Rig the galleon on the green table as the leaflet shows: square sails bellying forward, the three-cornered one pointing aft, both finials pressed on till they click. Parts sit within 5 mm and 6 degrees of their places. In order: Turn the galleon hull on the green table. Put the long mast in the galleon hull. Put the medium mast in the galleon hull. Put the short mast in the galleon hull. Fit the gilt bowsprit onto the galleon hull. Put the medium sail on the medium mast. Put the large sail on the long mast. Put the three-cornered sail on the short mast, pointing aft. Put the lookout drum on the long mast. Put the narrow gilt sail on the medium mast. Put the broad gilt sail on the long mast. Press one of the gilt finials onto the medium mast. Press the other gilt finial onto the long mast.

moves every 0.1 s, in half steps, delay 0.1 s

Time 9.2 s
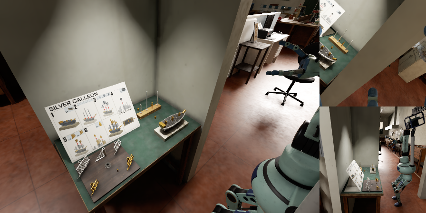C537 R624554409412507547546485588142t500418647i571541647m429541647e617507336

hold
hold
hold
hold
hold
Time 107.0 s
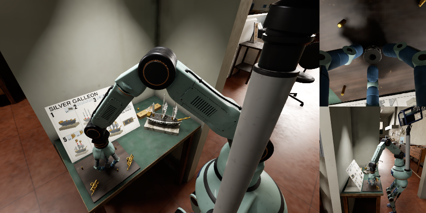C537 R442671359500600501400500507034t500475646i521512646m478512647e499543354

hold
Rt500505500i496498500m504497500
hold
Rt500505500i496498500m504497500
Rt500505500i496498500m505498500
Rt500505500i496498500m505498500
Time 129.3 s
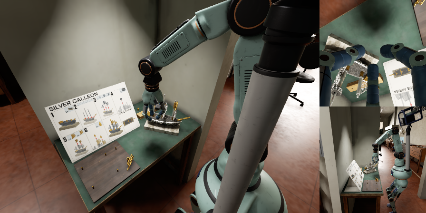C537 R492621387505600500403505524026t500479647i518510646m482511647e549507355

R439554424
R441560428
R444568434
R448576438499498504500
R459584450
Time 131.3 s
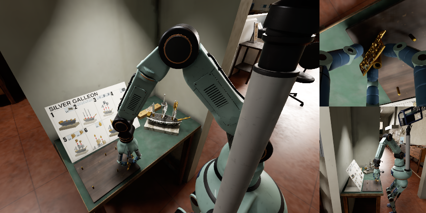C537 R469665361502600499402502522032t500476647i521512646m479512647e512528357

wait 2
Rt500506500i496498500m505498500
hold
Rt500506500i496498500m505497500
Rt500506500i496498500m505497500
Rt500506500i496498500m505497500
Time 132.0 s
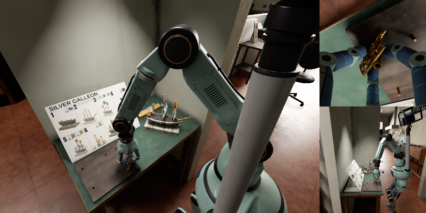C537 R469665362502600499402502522023t500482647i518510647m483510647e512528357

Rt500506500i496498500m505497500
Rt500506500i496497500m505497500
Rt500506500i496497500m505497500
Rt500502500i496497500m503498500
Rt500500499i497499500m501500499
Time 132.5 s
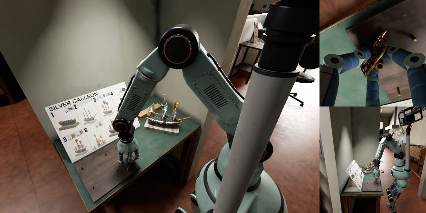C537 R469665362502600499402502522010t500489648i513507647m489506648e512528357

Rt500506497i495498497m506497496
Rt500509495i492496495m510494494
Rt500512494i489494493m513492492
Rt500510495
R499488501m512494493
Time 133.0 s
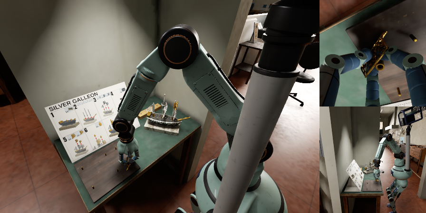C537 R469665362502600499402502522006t500491647i511506646m490505647e512528357

R500468500m511494494
R501448501
R504432504
R512420514
R519408526
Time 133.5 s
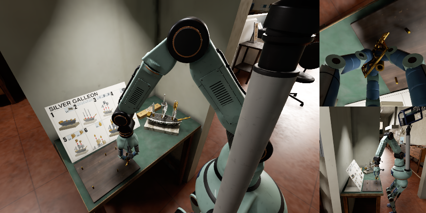C537 R469655362501600499402502521005t500492646i511506646m491506646e519522356

R524404539
R529408549500500497500
R530414556
R532420563500500497500
R535422571500500497500
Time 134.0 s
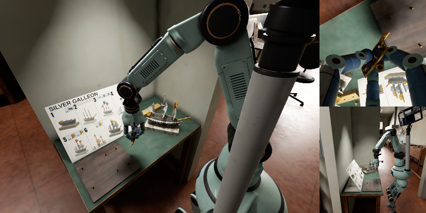C537 R476630373502600499402502522005t500492646i511506646m491506646e538511355

R537428575
R538432579
R538436579501500496500
R541440582
R541446585
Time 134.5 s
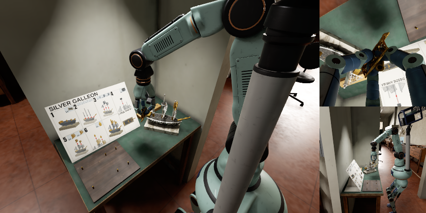C537 R488609395503600498402504522005t500492646i511506646m491506646e552506356

R543450589
R543454589500502497500i491494495m510492494
R541460591501502496500
R543468595
R543482589
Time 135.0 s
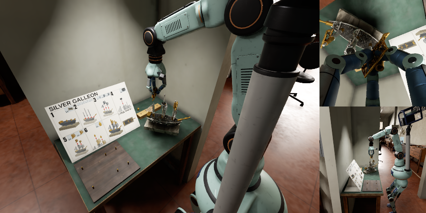C537 R499597416505600498403505522005t500492646i511506646m491505646e554506359

R537502575
R524520553
R512532528
R503530508
R500516500501500499500
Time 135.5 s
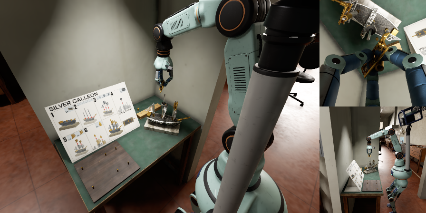C537 R507599433506600498403506522005t500492646i511506646m491505646e552509367

hold
R500500500
hold
R507502498500500497500
R521504498497498494500
R527508498496496493500
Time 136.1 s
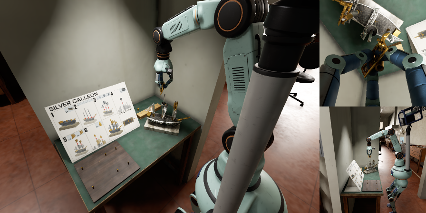C537 R508601433507600498403507522005t500492646i511506646m491505646e552509368

R525510496496496493500
R517510497497498494500
R507508498
R500508500
R499510501
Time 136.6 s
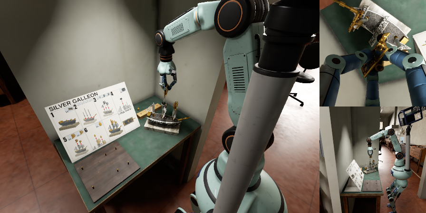C537 R513604432512599496403512520005t500492646i511506646m491505646e552510368

R500510500
hold
hold
hold
R497518500
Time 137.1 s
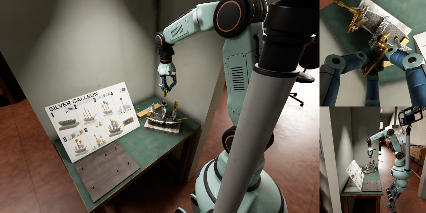C537 R513605432512599496403512520005t500492646i511506646m491505646e551510369

R494536503503498500500
R494550503
R497554500501500501500
R500548500
R500534500i492493495
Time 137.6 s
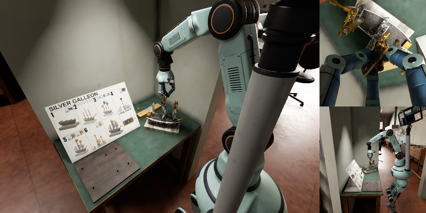C537 R512617433512599497403512519005t500492646i511506646m491505646e548512373

R500518500
hold
hold
R500500500t500507497i494495497m508494496
Rt500502499i498498499m503498499
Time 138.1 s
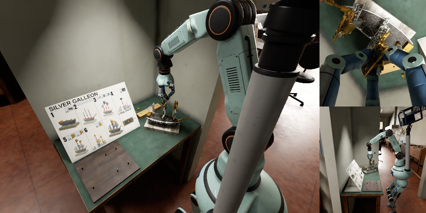C537 R512620433511599497403512519005t500491647i511505646m491505646e548513373

R497500500500502503500t500499500i501501500m499501500
R494498500502504504500t500497500i503502500m497502500
R494500500502504504500t500495500i504503500m496503500
R494500500502504504500t500488499i509506500m491505499
R496500502502504504500i509506500m491505499
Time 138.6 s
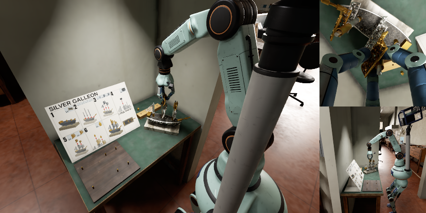C537 R511620433509600497403509522013t500487647i514507646m488507647e548513373

R496496502502504504500t500494500i504503501m494503500
R497476500i500500501m498501500
R499456499
R500444500500498500500i498499500m501500500
R500442500500494500500
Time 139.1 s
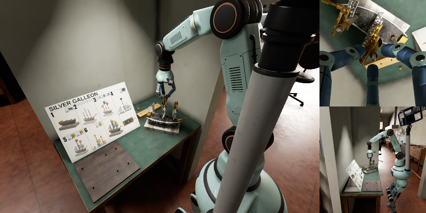C537 R510613433506600498403506524027t500479647i519511647m481511646e550511371

R499452504500488500500
R496466507499482501500
R495482511499484501500
R493492513500486500500
R491500516500484500500
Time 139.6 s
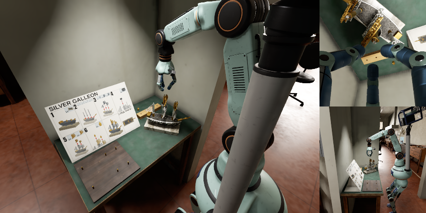C537 R510603435506600499401506512027t500479647i519511647m482511646e552510368

R489506517499480501500
R488516522499474501500
R487524526499470501500
R484532529499466501500
R484538529499466501500
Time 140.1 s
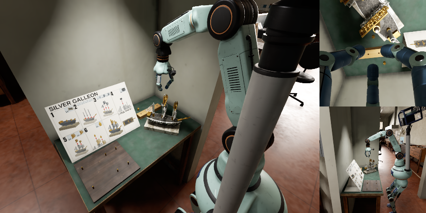C537 R506607441505600499401505489027t500479647i519511647m482511646e549513373

R487542526500466503500
R488544524500464503500
R489546523500464503500
R489550523500464503500
R488552522500464503500
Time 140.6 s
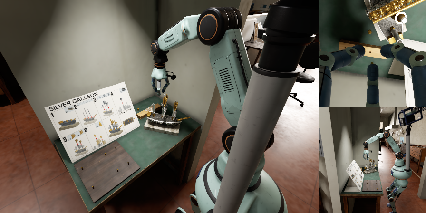C537 R503619448504600499410503456027t500479647i519511647m482511646e544519382

R489554520500466503500
R491556516500466503500
R492556514501464501500
R492558514501464501500
R492558514500466503500
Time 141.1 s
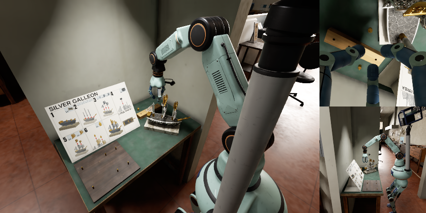C537 R500636453502600500432501427027t500479647i519511647m482511646e539527391

R493560513500466503500
R496562510501464501500
R496564507501464501500
R497562506500464503500
R497560506500466503500
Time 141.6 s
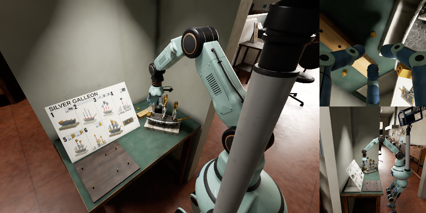C537 R499651455501600500457500410027t500479647i519511647m482511646e535534397

R497558503501470501500
R499548501501478501500
R500536500501488501500
R501518499500496500500
R501508499500498500500
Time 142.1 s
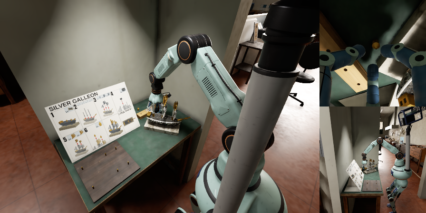C537 R499664456500600500477500403027t500479647i519511647m482511646e532542402

R500500500
hold
hold
hold
R498522496t500502499i498499499m501499500
R498542490t500505498i494496497m505497498
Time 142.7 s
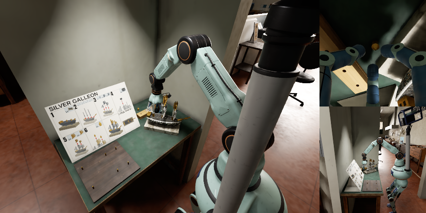C537 R499664456500600500477500403027t500479647i519511647m482511646e532542402

R497544492t500501500i499499500m500499500
R498534496t500503499i496498498m504498498
R500520500t500505498i493496497m507496497
Rt500500501i500501500m500500501
Rt500502500i498499500m502499500
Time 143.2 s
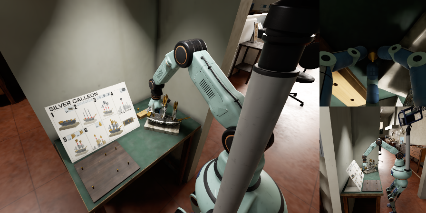C537 R498673454500600500477500403016t500483645i514507644m486508644e530547404

Rt500504498i496498498m504498498
Rt500505498i495497498m505497498
Rt500507497i491495496m508495496
R500496500t500508497i490494495m509495495
R500476500m510494495
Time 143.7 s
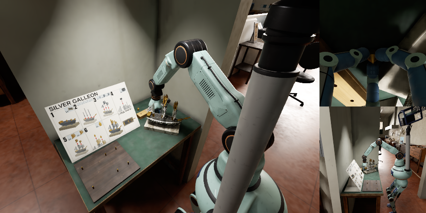C537 R498673454500600500477500403010t500486645i511506644m489506644e530547404

R500450500
R501424499t500501500i500500501m501499501
R501406499499498499500t500500501i500501501m500500501
R503396497499496499500t500502500i498500500m502499500
R504394496t500499503i503502504m498502504
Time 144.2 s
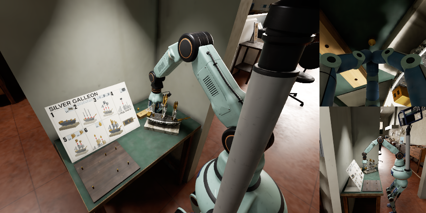C537 R498658454500600500477500403000t500490644i506503642m493503643e534538399

R507392493500498500500t500500502
R507402493500498500500t500501502i501501503m500501503
R506440497t500504501i498499502m503498501
R503480500t500504500i496498500m504497500
Rt500505500i496498500m504497500
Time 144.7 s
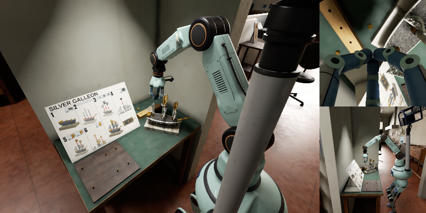C537 R500632453500600501479501402002t500492647i508504647m493505647e540525389

R499498501t500503499i497498498m504498498
R494480500t500500499i499500498m501499498
R485458502t500493499i505503499m495503499
R475432504t500488499i510506499m489506499
R469416504t500488500i510506500m489506500
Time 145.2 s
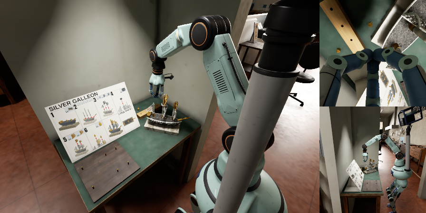C537 R498628453500600500479500402002t500491647i508505646m493505647e540525388

R472416507
R476430508
R490474510
R505524510
R514566508
